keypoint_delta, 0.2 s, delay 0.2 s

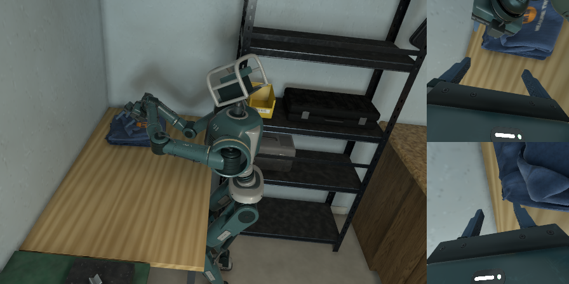R -430 1071 1752, -70 71 -8, 71 70 8, 63. L -319 982 1636, -43 78 46, 89 44 8, 110. Base. Camera 2025, 5 55 83, 100 -9 0

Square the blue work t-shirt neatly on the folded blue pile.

R558504518500499496499500497 L500500500504502501496498500 B500500500
